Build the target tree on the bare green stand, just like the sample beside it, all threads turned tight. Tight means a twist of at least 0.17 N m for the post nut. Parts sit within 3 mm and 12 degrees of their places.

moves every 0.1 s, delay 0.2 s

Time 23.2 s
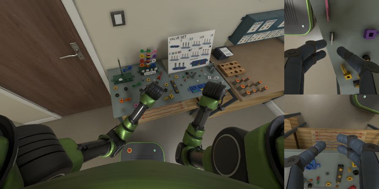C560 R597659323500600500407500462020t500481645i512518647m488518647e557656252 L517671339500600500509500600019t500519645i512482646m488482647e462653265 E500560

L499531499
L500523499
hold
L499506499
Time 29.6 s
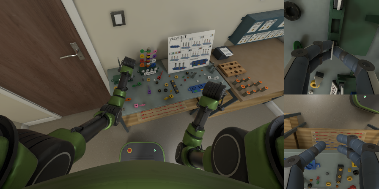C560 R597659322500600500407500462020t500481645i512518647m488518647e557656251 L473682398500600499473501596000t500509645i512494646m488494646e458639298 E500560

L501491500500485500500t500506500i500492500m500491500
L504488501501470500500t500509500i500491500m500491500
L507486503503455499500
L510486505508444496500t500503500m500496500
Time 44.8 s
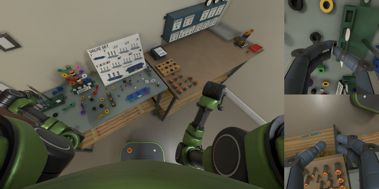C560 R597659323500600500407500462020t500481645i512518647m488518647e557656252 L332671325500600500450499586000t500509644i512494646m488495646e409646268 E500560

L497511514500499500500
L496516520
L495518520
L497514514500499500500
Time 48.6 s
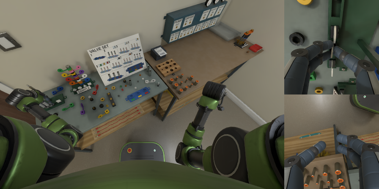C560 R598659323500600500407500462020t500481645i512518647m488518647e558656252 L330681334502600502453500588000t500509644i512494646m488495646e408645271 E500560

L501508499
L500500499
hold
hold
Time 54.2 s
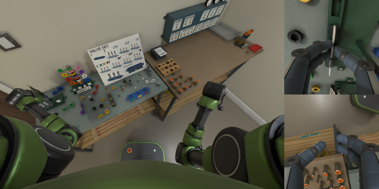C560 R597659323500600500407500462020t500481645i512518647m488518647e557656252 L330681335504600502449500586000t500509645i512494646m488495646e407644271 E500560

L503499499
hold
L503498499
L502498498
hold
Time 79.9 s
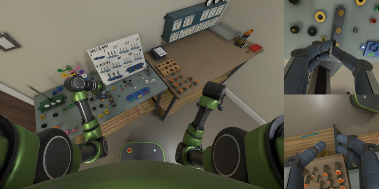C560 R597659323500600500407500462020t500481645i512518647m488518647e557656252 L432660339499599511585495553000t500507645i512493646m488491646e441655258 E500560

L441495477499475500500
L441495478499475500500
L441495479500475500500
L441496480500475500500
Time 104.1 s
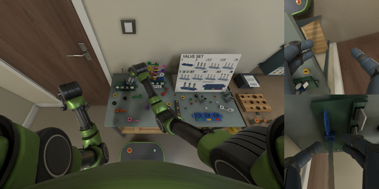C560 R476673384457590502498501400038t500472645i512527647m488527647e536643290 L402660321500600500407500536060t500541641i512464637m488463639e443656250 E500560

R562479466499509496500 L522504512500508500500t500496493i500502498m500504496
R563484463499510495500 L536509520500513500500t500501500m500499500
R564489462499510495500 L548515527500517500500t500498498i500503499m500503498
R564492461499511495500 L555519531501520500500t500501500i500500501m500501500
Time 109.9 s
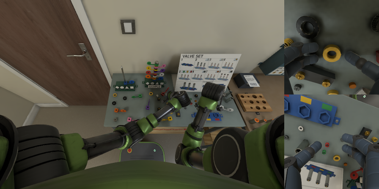C560 R596660322500600501408500462038t500472646i512527647m488527647e556656250 L551693339500600500466500594043t500531629i512470631m488470630e486642274 E500560

Lt500495500i500505500m500505500
Lt500495500i500505500m500505500
Lt500495500i500505500m500505500
Lt500495500i500505500m500505500
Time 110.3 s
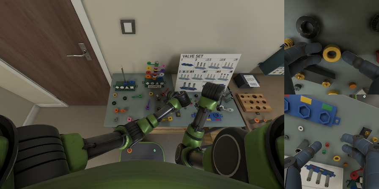C560 R596660322500600501408500462038t500472646i512527647m488527647e556656250 L551693339500600500466499594032t500525629i512476631m488476630e486642274 E500560

Lt500495500i500505500m500505500
Lt500499500i500501500m500501500
Lt500497498i500502498m500502498
Lt500494496i500504497m500504497
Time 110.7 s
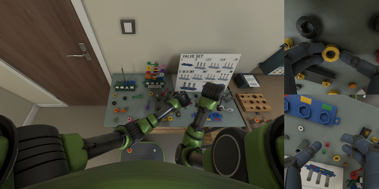C560 R596660322500600501408500462038t500472646i512527647m488527647e556656250 L551693339500600500466500594024t500521630i512480631m488480631e486642274 E500560

L499500500t500492495i500506497m500506497
L498498500
L495492501503498497500t500493497i500507497m500506498
L492486502506495492500
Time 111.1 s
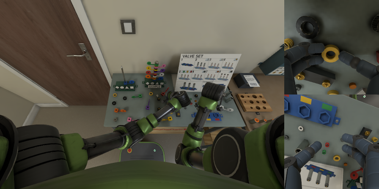C560 R596660322500600501408500462038t500472646i512527647m488527647e556656250 L551693339500600500466500594022t500520628i512480630m488480630e486642274 E500560

L486481504513485482500
L481480505518473473500
L475478507519462465500
L471477510517455460500
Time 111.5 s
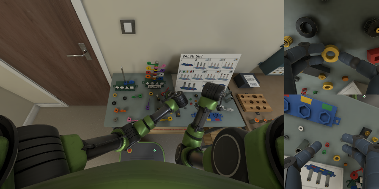C560 R596660322500600501408500462038t500472646i512527647m488527647e556656250 L549689340511599509457496590022t500520628i512480630m488480630e481645271 E500560

L467476513512452458500
L465475515507451456500
L462474517501451456500
L460473519496451457500
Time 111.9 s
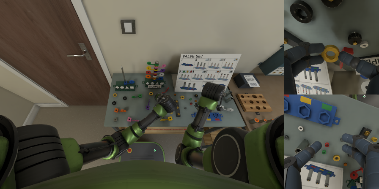C560 R596660322500600501408500462038t500472646i512527647m488527647e556656250 L539681345542580542417515554022t500520628i512480630m488480630e464653261 E500560

L458472520490452458500
L457472521486453458500
L457472522482455458500
L458472522480456459500
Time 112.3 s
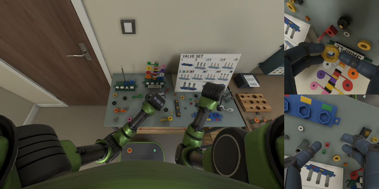C560 R596660323500600501408500462038t500472646i512527647m488527647e556656250 L528673351548564560416553510022t500520628i512480630m488480630e458654259 E500560

L458472521478457459500
L459472521478457459500
L459472521478457459500
L460472521478458458500
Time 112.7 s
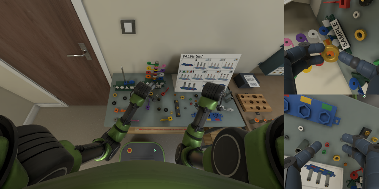C560 R596660322500600501408500462038t500472646i512527647m488527647e556656250 L515664359543557570457581461022t500520628i512480630m488480630e455654261 E500560

L460472521478458458500
L460472521478458457500t500494499m500507497
L459472521479458457500
L459472520478457458500
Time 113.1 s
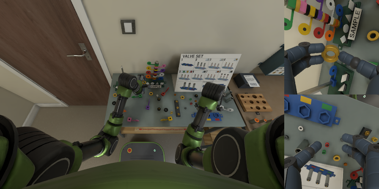C560 R597660322500600501408500462038t500472646i512527647m488527647e557656250 L502655366534556575520574436022t500520628i512480630m488480630e453654265 E500560

L459472521477456459500
L460471521476455461500
L461472521474454463500
L462473521472453466500
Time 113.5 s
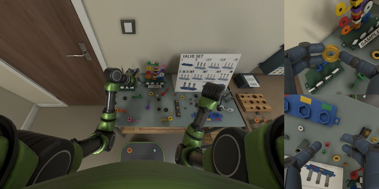C560 R597660322500600501408500462038t500472646i512527647m488527647e557656250 L488646374525561575577535447023t500520629i512481630m488480630e449653269 E500560

L465475520468452470500
L467478519465451473500
L471481518462450478500
L474483517460449483500
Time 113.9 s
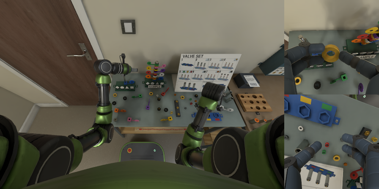C560 R597660322500600501408500462038t500472646i512527647m488527647e557656250 L476638380513577562599490492023t500520629i512481630m488480630e447651278 E500560

L478487515459451489500
L482491513460454494500
L487496509467463498500
L491500506476473500500
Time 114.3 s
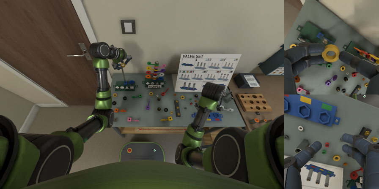C560 R597660322500600501408500462038t500472646i512527647m488527647e557656250 L467634385503596527584483551023t500520629i512481630m488480630e447642295 E500560

L494501502487485501500
L497500500494493501500
hold
hold
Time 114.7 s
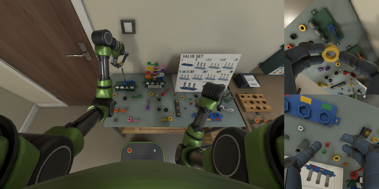C560 R597660322500600501408500462038t500472646i512527647m488527647e557656250 L464634387500600501565499576023t500520629i512481630m488480630e448634306 E500560

hold
L500503500
L500508501
L500514500
L499519500
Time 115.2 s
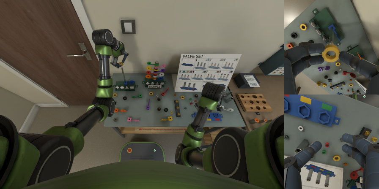C560 R597660322500600501408500462038t500472646i512527647m488527647e557656250 L464634387500600500564500577023t500520629i512481630m488480630e448633307 E500560

L499523499
L499525499499500498500
L500524499495500493500
L500524499490500488500t500493496
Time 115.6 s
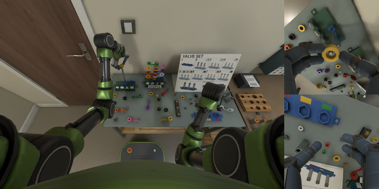C560 R597660322500600501408500462038t500472646i512527647m488527647e557656250 L464640387500600500564500577023t500520629i512481630m488480630e448635305 E500560

L500524499487500484500
L499524499485500482500
L499524499484500481500
L499524499484499480500
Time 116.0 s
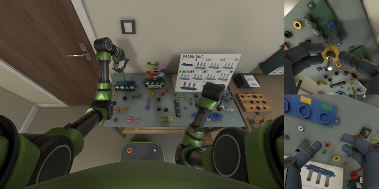C560 R597660322500600501408500462038t500472646i512527647m488527647e557656250 L464648387510599491564500577022t500520629i512481630m488480630e446636304 E500560

L500525499486499482500
L500526499488499485500
L500530498492500490500
L500533498
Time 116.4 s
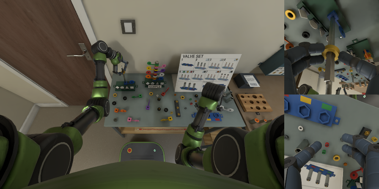C560 R597660322500600501408500462038t500472646i512527647m488527647e557656250 L464656387531592474564500577021t500519628i512480630m488480630e441634306 E500560

L501536498
L500537498t500495498
L500538498
L500537498
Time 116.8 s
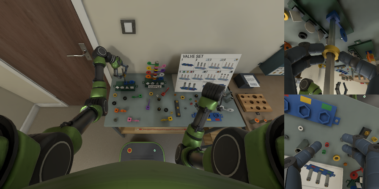C560 R597660322500600501408500462038t500472646i512527647m488527647e557656250 L465666387538587468564500577021t500519628i512480630m488481631e439633306 E500560

L501536498
L501533498
L501527498
L501520498
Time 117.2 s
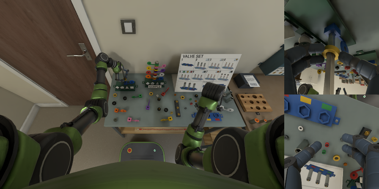C560 R597660322500600501408500462038t500472646i512527647m488527647e557656250 L465679387539586468564500577021t500519628i512480630m488481631e439635305 E500560

L501512498
hold
L500502499
hold
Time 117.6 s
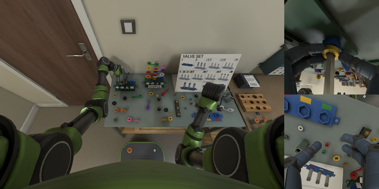C560 R597660322500600501408500462038t500472646i512527647m488527647e557656250 L465685387539586468564500577021t500519628i512480630m488481630e439635305 E500560

L500501499t500495499m500506496
hold
Rt500499500i500501500m500501500 Lt500497499i500504499m500503498
L500500499t500500499i500500501m500500501
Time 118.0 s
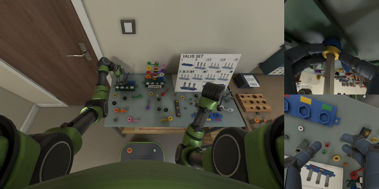C560 R597660322500600501408500462038t500472646i512527647m488527647e557656250 L465686387539587468564500577022t500520628i512480630m488481630e439635305 E500560

L500499499t500501499i500498500m500498500
L499498500t500502499i500497500m500497500
L497494501t500503500i500495500m500495500
L493488503500499500500t500504500
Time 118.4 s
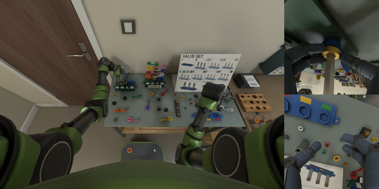C560 R597660322500600501408500462039t500472646i512528647m488528647e557656250 L465686387539587468564500577023t500521628i512480630m488481631e439635305 E500560

L484479502501497500500t500503501i500497500m500496500
L470471499503494500500t500503501i500498500m500497500
L456472489510494500500
L446481477521496500500t500502501
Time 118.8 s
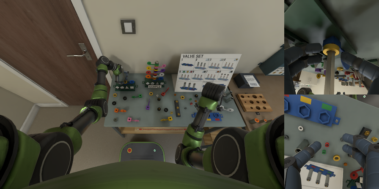C560 R597660322500600501408500462040t500471646i512528647m488528647e557656250 L463683388539587468563500578032t500525628i512476630m488476631e439634305 E500560

L445493465533507504500
L448504459541521512500
L455510457544534522500
L460513457542542532500
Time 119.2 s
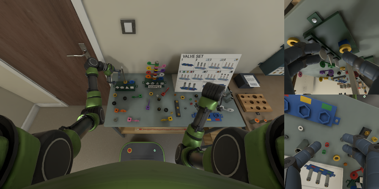C560 R597660322500600501408500462040t500471646i512528647m488528647e557656250 L445676381538592492562482576035t500527629i512474630m488474631e434646287 E500560

L464512459536545540500
L467509460528546546500
L470505461520546551500
L473502463513546553500
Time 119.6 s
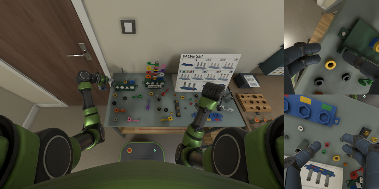C560 R597660322500600501408500462040t500471646i512528647m488528647e557656250 L432680370511597522591481537035t500527629i512474630m488474631e436652272 E500560

L475499464506546554500
L477495465501545554500
L479492466496545553500
L480489466492546553500
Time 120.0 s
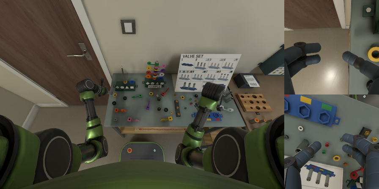C560 R597660322500600501408500462040t500471646i512528647m488528647e557656250 L422682359475586545593534488036t500527629i512474630m488474631e442655257 E500560

L481486467488546552500
L483484467485547551500
L484481468482547549500
L485478468479547547500
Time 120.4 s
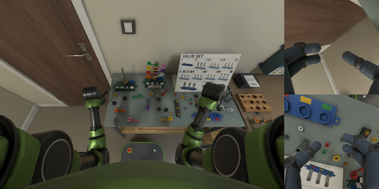C560 R597660322500600501408500462040t500471646i512528647m488528647e557656250 L415678348455567559542574448036t500527629i512474630m488474631e445656244 E500560

L486476468476547546500
L487475469472547544500
L487476471468547541500
L487477473464547538500
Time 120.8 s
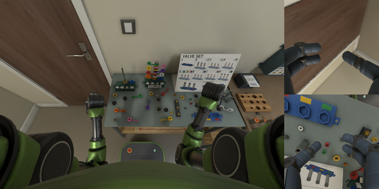C560 R597660323500600501408500462040t500471646i512528647m488528647e557656251 L410671339457557570469564430036t500527629i512474630m488474631e446655230 E500560

L488479476461547533500
L489482478458547528500
L490484481456546521500
L490487484455543513500
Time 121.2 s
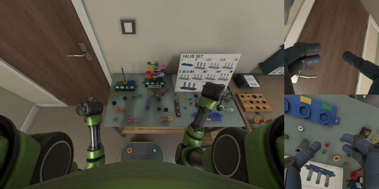C560 R597660323500600501408500462040t500471646i512528647m488528647e557656251 L406664330469567567416514447036t500527629i512474630m488474631e448653221 E500560

L491490488454542505500
L492492491454542498500
L493495493459537494500
L494498494468528492500
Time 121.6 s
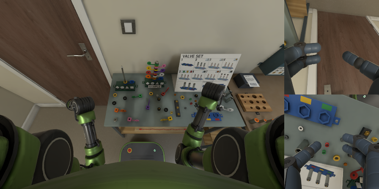C560 R597660323500600501408500462040t500471646i512528647m488528647e557656251 L404660325483590540402483496036t500527629i512474630m488474631e449655230 E500560

L496500495478517493500
hold
hold
hold
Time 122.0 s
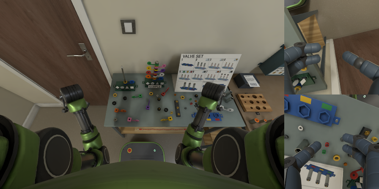C560 R597660322500600501408500462040t500471646i512528647m488528647e557656250 L402660322498600505406497534036t500527629i512474630m488474631e444656248 E500560

hold
hold
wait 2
L501500499
hold
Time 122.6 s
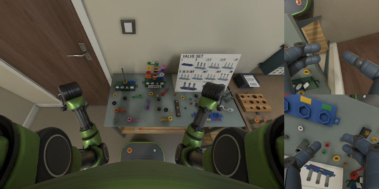C560 R597660323500600501408500462040t500471646i512528647m488528647e557656250 L402660321500600500407500537036t500527629i512474630m488474631e443656250 E500560

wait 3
R500496499e500497500 L500496499e500497500
R500490499e500491500 L500490499e500491500
R500482499e500482500 L500482499e500482500
R500475499e500476501 L500475499e500476501
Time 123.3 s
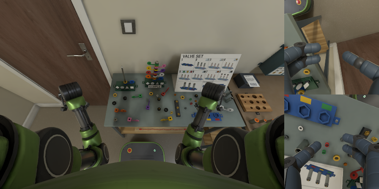C560 R597660322500600501408500462040t500471646i512528647m488528647e557656250 L402660321500600500407500537036t500527629i512474630m488474631e443656250 E500560

R500468499e501473504 L500468499e499473504
R500467499e502472504 L500467499e498472504
R500468499e501472503 L500469499e499472503
R500471499e501472501 L500471499e499472501
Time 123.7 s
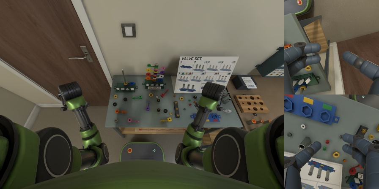C560 R597660322500600501408500462040t500471646i512528647m488528647e557656251 L402659321500600500407500537036t500527629i512474630m488474631e443656251 E500560

R500472499e500472501 L500472499e500472501
R500472499e500472501 L500472499e500472501
R500472499e500472501 L500472499e500472501
R500472499e500472500 L500473499e500472500
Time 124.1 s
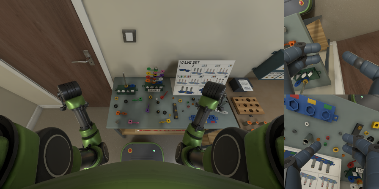C560 R597659322500600501408500462040t500471646i512528647m488528647e557656251 L402658321500600500407500537036t500527629i512474630m488474631e443656251 E500560

R500472499e500472500 L500472499e500472500
R500472499e500472501 L500471499e500472501
R500472499e500472500 L500472499e500472501
R500473499e500472500 L500473499e500472500
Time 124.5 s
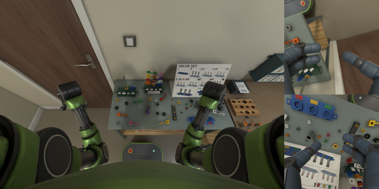C560 R597659322500600501408500462040t500471646i512528647m488528647e557656252 L402659321500600500407500537036t500527629i512474630m488474631e443656251 E500560

R500476499e499472498 L500476499e501472497
R500482499e498476496 L500482499e502476496
hold
hold
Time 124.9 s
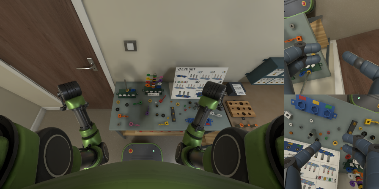C560 R597659322500600501408500462040t500471646i512528647m488528647e557656251 L402659321500600500407500537036t500527629i512474630m488474631e443656251 E500560

hold
hold
R493502499502498499500
R483505499505497498500
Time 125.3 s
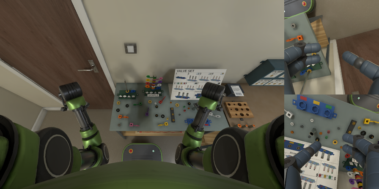C560 R597661323500600501408500462040t500471646i512528647m488528647e557656250 L402660321500600500407500537036t500527629i512474630m488474631e443656250 E500560

R465513498513501496500 L500499498
R450518497521508496500
R439524496526518500500
R434526497528525507500
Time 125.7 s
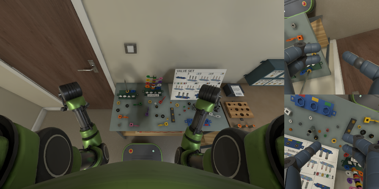C560 R592662323502600506408504461040t500471646i512528647m488528647e555656244 L402660321500600500407500537036t500527629i512474630m488474631e443656250 E500560

R433527498525528515500
R434528499522529521500
R434529499516528525500
R433529499511526528500
